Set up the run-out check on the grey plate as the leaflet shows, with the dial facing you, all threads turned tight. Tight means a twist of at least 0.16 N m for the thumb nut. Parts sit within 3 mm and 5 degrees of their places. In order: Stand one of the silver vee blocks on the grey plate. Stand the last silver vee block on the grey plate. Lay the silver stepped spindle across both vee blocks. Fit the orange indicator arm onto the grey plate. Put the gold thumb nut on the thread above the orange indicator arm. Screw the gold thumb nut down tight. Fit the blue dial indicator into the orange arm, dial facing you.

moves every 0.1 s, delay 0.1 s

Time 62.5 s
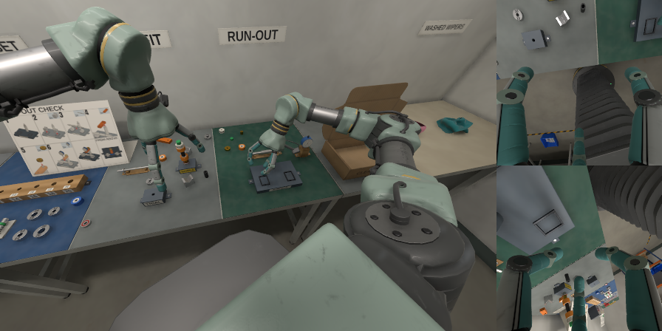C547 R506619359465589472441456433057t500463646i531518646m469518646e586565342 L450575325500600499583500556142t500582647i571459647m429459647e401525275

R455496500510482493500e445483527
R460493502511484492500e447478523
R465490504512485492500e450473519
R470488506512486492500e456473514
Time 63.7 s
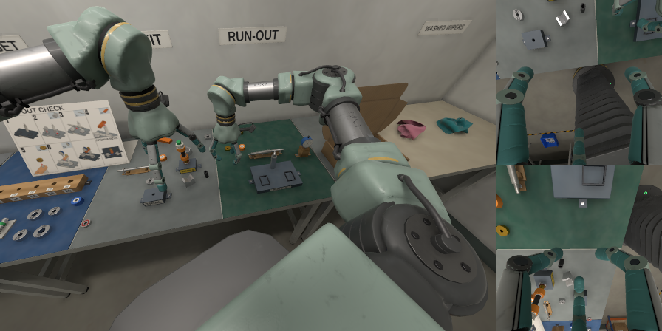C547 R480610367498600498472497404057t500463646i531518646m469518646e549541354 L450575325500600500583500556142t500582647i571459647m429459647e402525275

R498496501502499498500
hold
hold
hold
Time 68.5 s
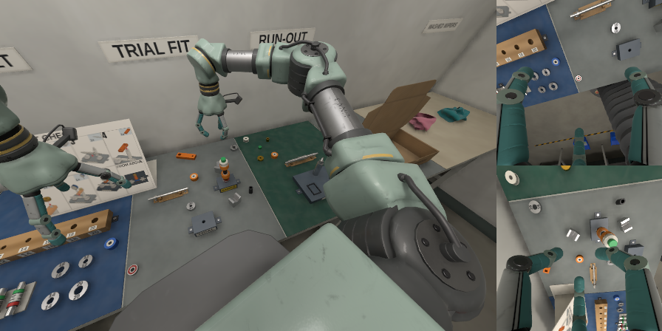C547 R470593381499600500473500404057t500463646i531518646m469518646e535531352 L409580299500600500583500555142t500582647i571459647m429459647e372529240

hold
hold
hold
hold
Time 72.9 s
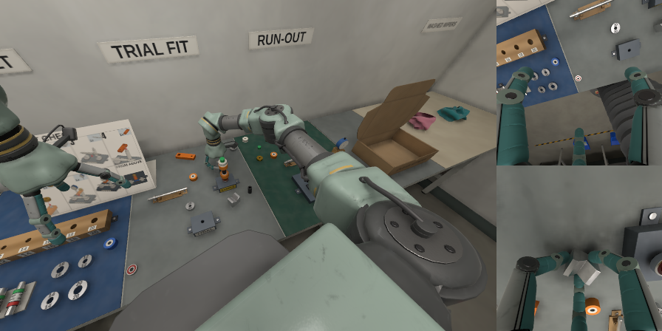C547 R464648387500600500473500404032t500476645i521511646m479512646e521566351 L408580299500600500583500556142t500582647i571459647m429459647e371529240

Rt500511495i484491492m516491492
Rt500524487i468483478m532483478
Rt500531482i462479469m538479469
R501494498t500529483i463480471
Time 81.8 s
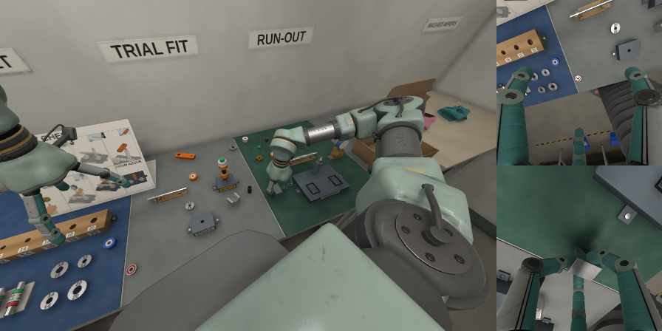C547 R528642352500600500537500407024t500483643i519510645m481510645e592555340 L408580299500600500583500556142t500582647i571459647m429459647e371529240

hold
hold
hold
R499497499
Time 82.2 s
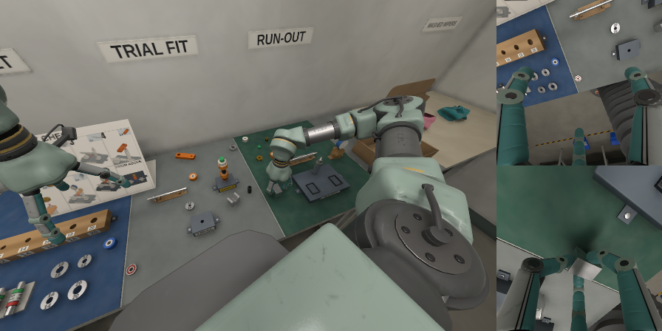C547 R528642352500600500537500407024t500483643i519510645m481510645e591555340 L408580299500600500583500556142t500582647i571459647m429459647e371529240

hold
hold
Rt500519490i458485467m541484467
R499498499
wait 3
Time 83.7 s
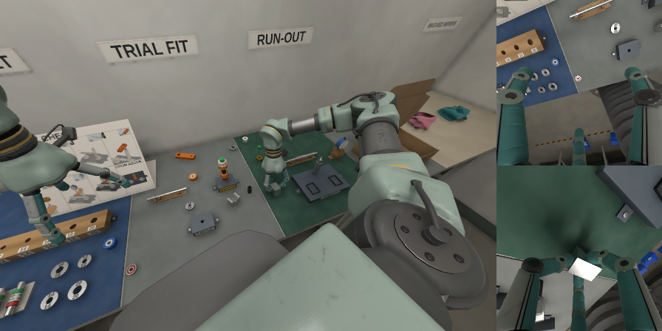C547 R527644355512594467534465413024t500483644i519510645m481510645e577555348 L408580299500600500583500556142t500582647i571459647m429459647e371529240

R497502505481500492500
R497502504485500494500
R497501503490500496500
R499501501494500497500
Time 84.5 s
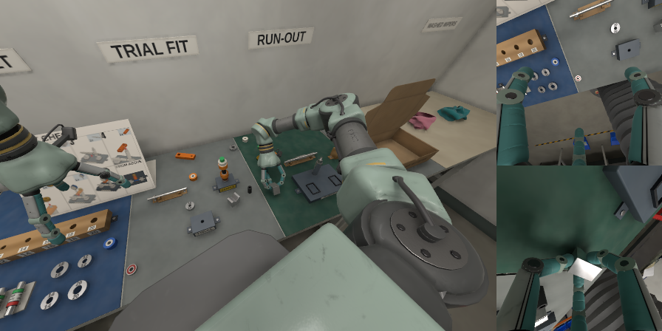C547 R526645356520582447530443423024t500483644i519510644m481510645e563559352 L408580299500600500583500556142t500582647i571459647m429459647e371529240

hold
R500498499t500513494i461489472m540488472
Rt500507497i466493479m535493479
Rt500503499i471495484m530495484
R499498503502500501500t500502499i474496487m526496487
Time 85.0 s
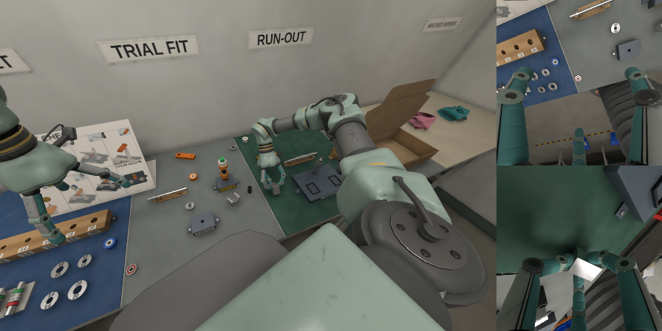C547 R526645356520582447530443423025t500482644i519510645m480510645e563559352 L408580299500600500583500556142t500582647i571459647m429459647e371529240

R498498506504500501500t500501500i477497489m523497489
R497498509508500503500t500500501i479497491m521497491
R497498508511500504500i481497492m520497492
R497498507515499506500i482497493m519497493
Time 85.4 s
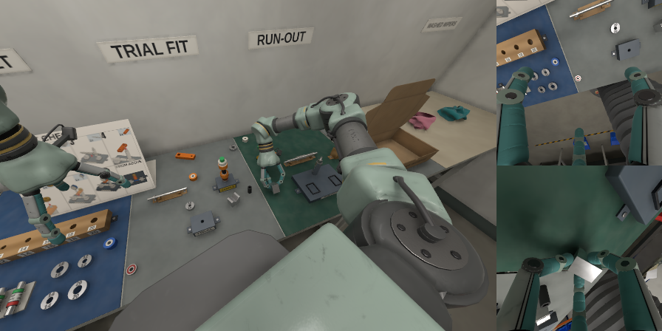C547 R525645359519585451531448420027t500481645i520512645m480512645e565558352 L408580299500600500583500556142t500582647i571459647m429459647e371529240

R498499506517499506500t500499500i484497494m517497494
R498499505519500507500t500503497i491494496m510494496
R499501504519500507500t500496501i500500501m501499501
R499501503519500508500m501500501
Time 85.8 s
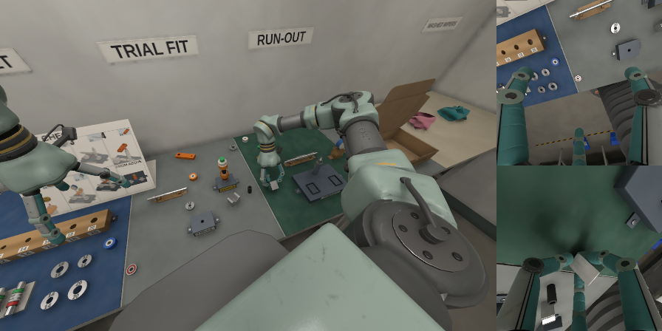C547 R524645362512595470535468412026t500482644i520510645m479510646e573556349 L408580299500600500583500556142t500582647i571459647m429459647e371529240

R499501502519500508500i499503502
R499500501519500508500m503502501
R499500500518500507500m503501500
R499500500512500505500m504501500
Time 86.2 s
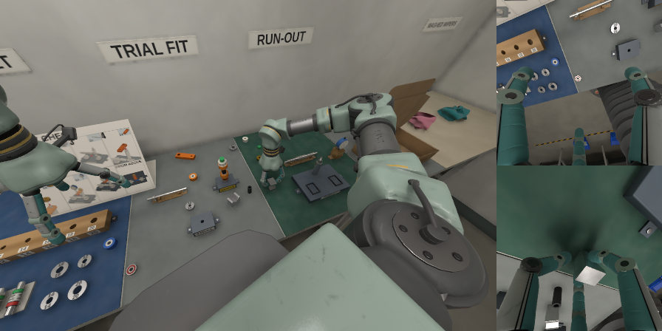C547 R523646364503600492537492407032t500477647i522513648m478512648e582556346 L408580299500600500583500556142t500582647i571459647m429459647e371529240

Ri497499499m504500499
hold
Ri496499499m504498499
Rm504498498
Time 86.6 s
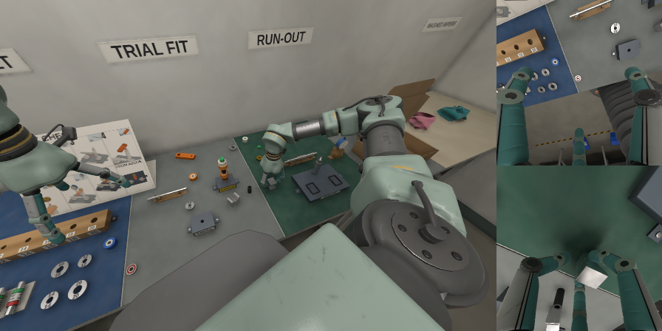C547 R523646364500600500537500407032t500477647i522513648m479513648e584557345 L408580299500600500583500556142t500582647i571459647m429459647e371529240

Rt500496500i499500498m501500498
Rt500493500i502502498m497502498
Ri503502498m497503498
Ri503503499m497502499
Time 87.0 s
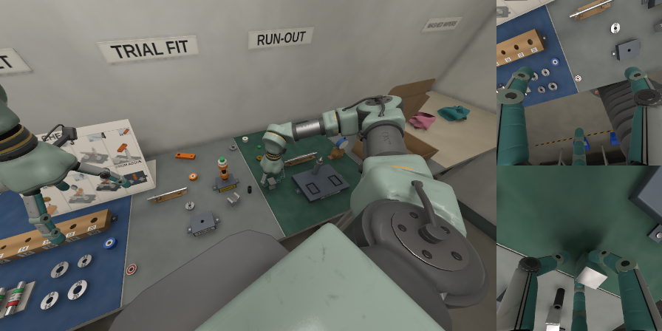C547 R523646364500600500537500407037t500473647i523513646m477513646e584557345 L408580299500600500583500556142t500582647i571459647m429459647e371529240

R500497498i502501500m497501500
R500494496i502500501m498500501
R502491494e500495500
R502488492501501500500e502494499
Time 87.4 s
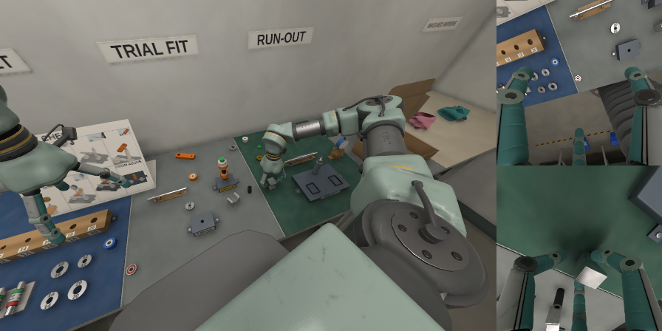C547 R523646364500600500537500407043t500470647i526515646m474515646e584556345 L408580299500600500583500556142t500582647i571459647m429459647e371529240

R503488492e505492498
R502491493
hold
hold
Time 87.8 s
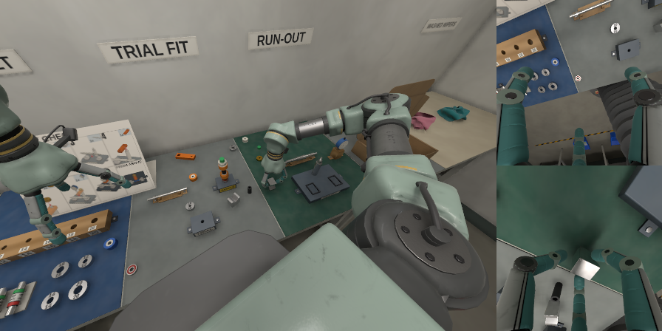C547 R524643362500600501536501407043t500470647i526515647m474515646e586554344 L408581299500600500583500556142t500582647i571459647m429459647e371529240

hold
Rt500504500i496498500m503498500
Rt500505500m504498500
Rt500505500i496498500m504498500
Rt500505500i496498500m504498500
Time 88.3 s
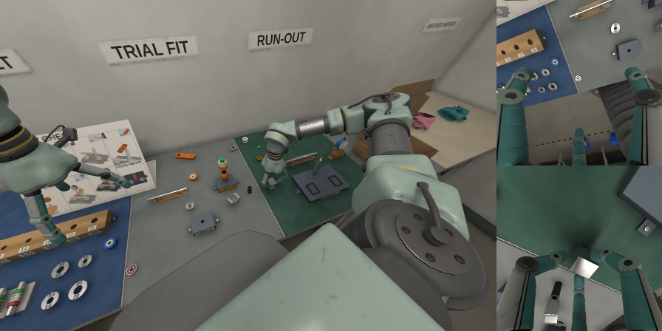C547 R524643362500600500536500407037t500474647i523513647m477513646e586554344 L408581299500600500583500556142t500582647i571459647m429459647e371529240

Ri496498500m504498500
Rt500501499i497499499m502499499
Rt500504498i493496497m506496497
Rt500507496i488494494m511494494
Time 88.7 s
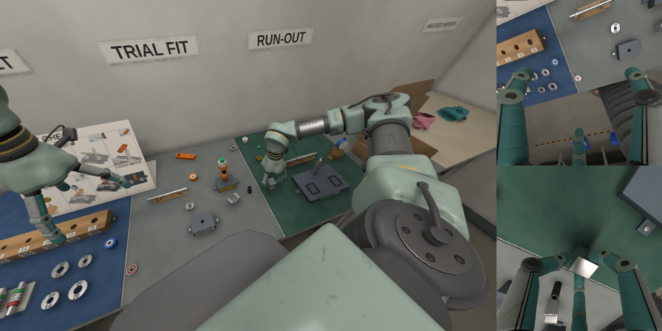C547 R524643362500600500536500407032t500478646i522512647m479512647e586554344 L408581299500600500583500556142t500582647i571459647m429459647e371529240

Rt500508496i486493493m513493494
Rt500506498i487494494
R499498500t500504499
R498496502
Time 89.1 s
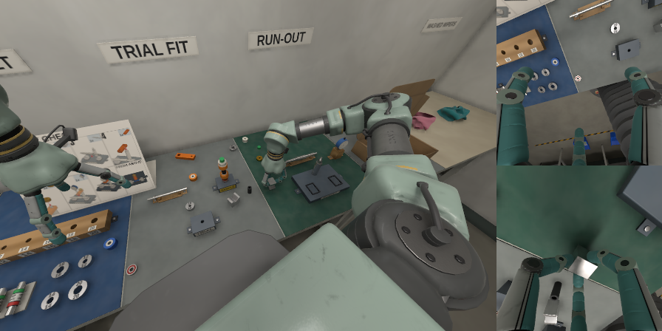C547 R524643362500600500536500407026t500482644i521510646m480510645e586554344 L408581299500600500583500556142t500582647i571459647m429459647e371529240

R497495505
R496494508
R496494509t500505498
R496495509i487496495
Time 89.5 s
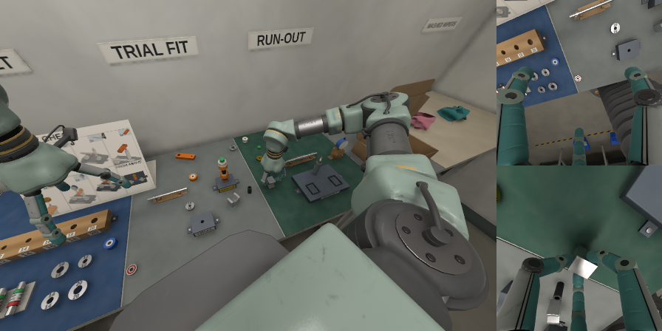C547 R523642364500600500536500407026t500482645i521510646m480510645e584554344 L408581299500600500583500556142t500582647i571459647m429459647e371529240

R496496509
R496496509
R496497509m513496495
R496499509
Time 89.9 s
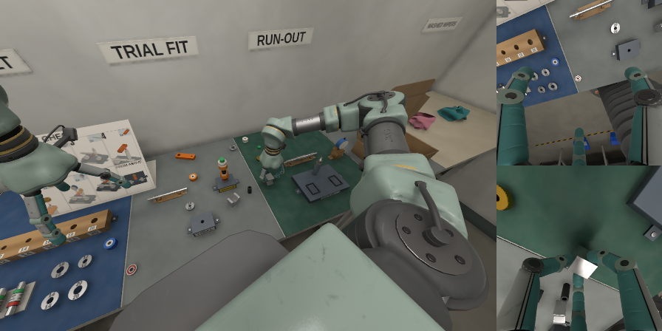C547 R522642368500600500536500407026t500482644i521510646m479510645e582554346 L408581299500600500583500556142t500582647i571459647m429459647e371529240

R496501509
R496502508
R496502508
R496503507
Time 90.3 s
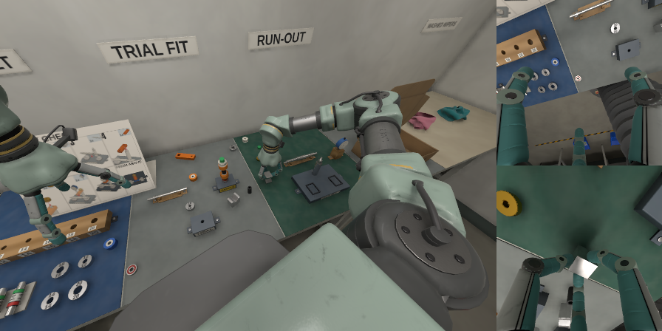C547 R521643371500600500536500407026t500482644i521510646m480510646e580555347 L408581299500600500583500556142t500582647i571459647m429459647e371529240

R496504507t500504498
R496507508
R497509507t500502499
R498508505
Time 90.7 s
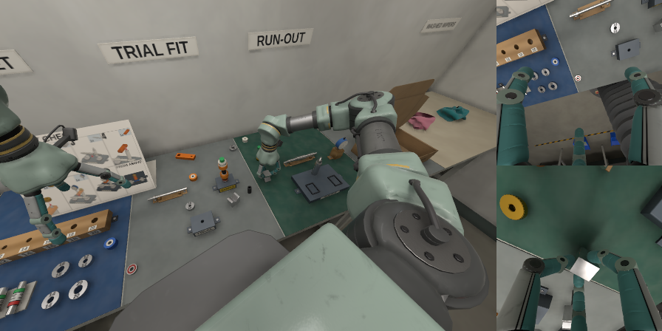C547 R519644374500600500536500407024t500485643i521510646m480510645e577556348 L408581299500600500583500556142t500582647i571459647m429459647e371530241

Ri487495495m511495496
hold
hold
R500498500498500499500m512497496
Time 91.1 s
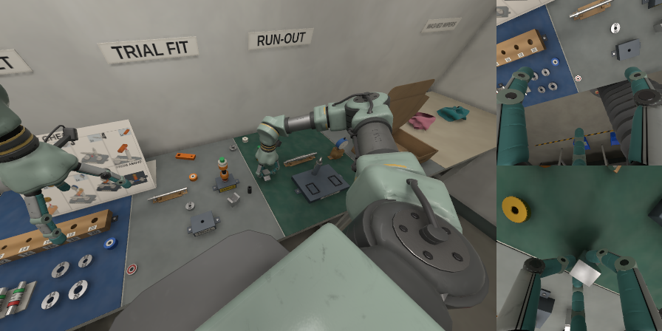C547 R519645375500600500536500407023t500486643i521508645m480508645e577556348 L408581299500600500583500556142t500582647i571459647m429459647e371530240

R499494501496500498500
R498494503491500496500
R497495505486500495500t500501499
R497497506481500493500
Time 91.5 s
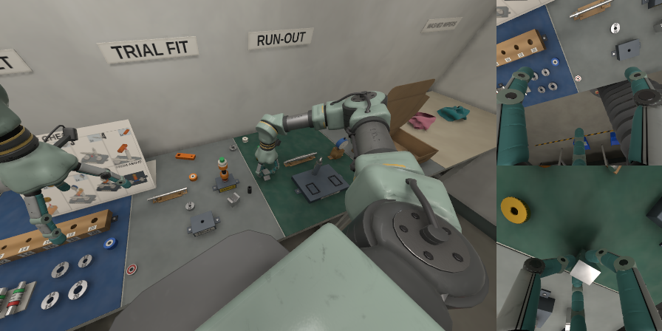C547 R519645375503600493536493407023t500485643i521507645m479508645e572556350 L408581299500600500583500556142t500582647i571459647m429459647e371529240

R497498507479500492500
R496500506478500492500
R496501506480500492500t500501500
R497501505483500493500
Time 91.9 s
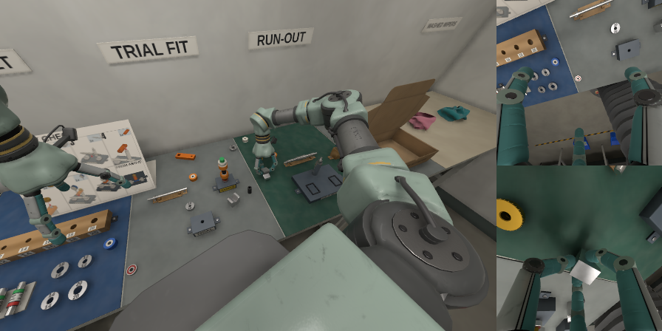C547 R518645378512594469534467412023t500485643i520507645m479507645e556558354 L408581299500600500583500556142t500582647i571459647m429459647e371529240

R497500504487500495500
R498498501492500497500i487498495
R499498499
hold
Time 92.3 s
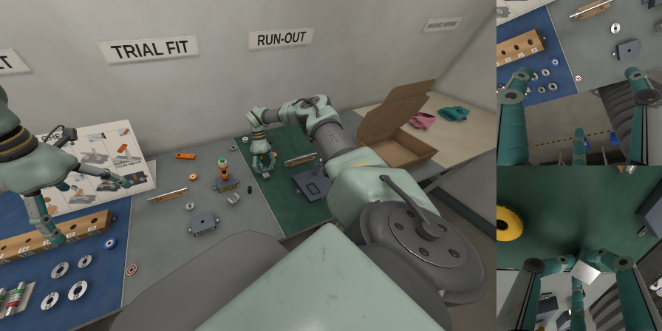C547 R517645379517588455532452418023t500485643i520507645m479507645e546562354 L408581299500600500583500556142t500582647i571459647m429459647e371529239

hold
hold
Ri487499495
hold
hold
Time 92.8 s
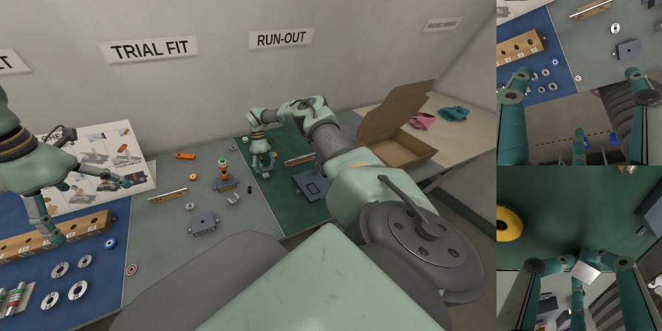C547 R517646379517588455532452418023t500485643i520507645m479507645e545562354 L408581299500600500583500556142t500582647i571459647m429459647e371529240

R501497497
hold
Rm512498495
hold
hold
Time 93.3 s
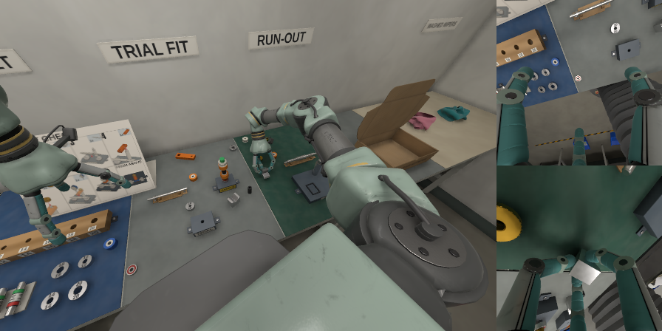C547 R518646379517588455532452418023t500485643i520507645m479507645e546562354 L408581299500600500583500556142t500582647i571459647m429459647e371529240

R500498498t500501500i494499498m506499498
Rt500501500i500499500m500500501
R499498500502500501500t500500499i500501500m500501500
R498499504504500502500t500500499i499500500m501500500
R497499506505500502500
hold
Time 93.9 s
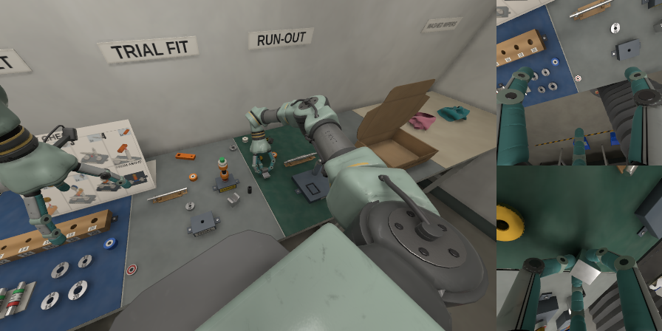C547 R517646380516589457532454417025t500484643i522507646m478508646e546561354 L408581299500600500583500556142t500582647i571459647m429459647e371529240

Rt500501500
Rm502499499
Ri498499499
Ri497499499
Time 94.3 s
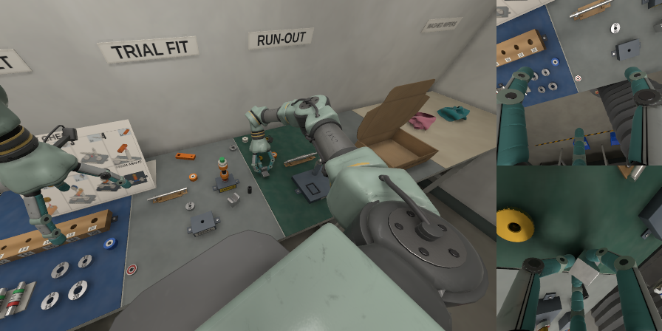C547 R517646381515590459533456416025t500484643i522507646m478508646e547561354 L408581299500600500583500556142t500582647i571459647m429459647e371529240

R500499499501500500500t500499500i499500499m501500499
R499499501502500500500
R498500503505499500500
R498499503509500502500i499500499m501500499
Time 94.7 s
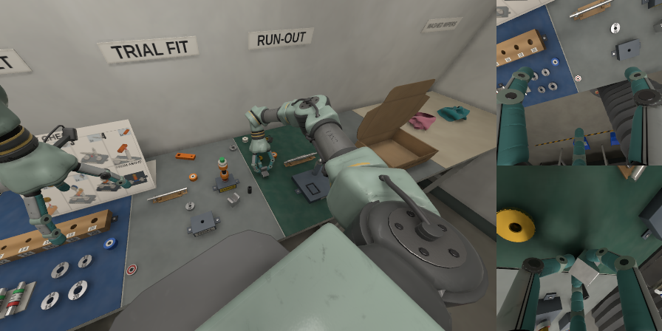C547 R516646381515590460533457416026t500483643i522507645m478508645e547561354 L408581299500600500583500556142t500582647i571459647m429459647e371529240

R499499502513500504500
R500498502516500506500t500501500i498500499
R499499501517500508500
R499499501518500508500
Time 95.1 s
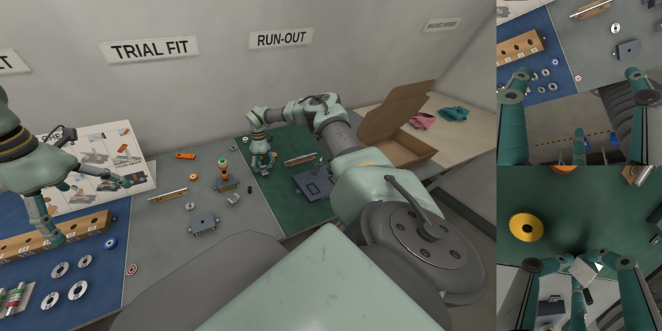C547 R516647383511596474535472410027t500482644i522508645m478508645e557558353 L408581299500600500583500556142t500582647i571459647m429459647e371529240

R499500501518500508500t500502499
R499500500518500508500
R498501500514500506500i499500500
R498501500508500504500
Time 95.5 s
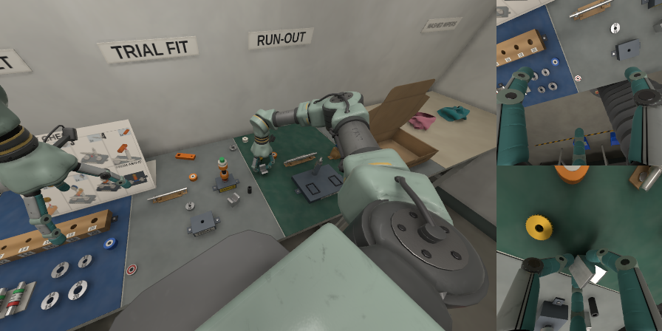C547 R515647385502600496536495407027t500483644i522508645m478508645e568557351 L408581299500600500583500556142t500582647i571459647m429459647e371529240

R499502500t500502499
R500501500
Rm501500500
R500500499
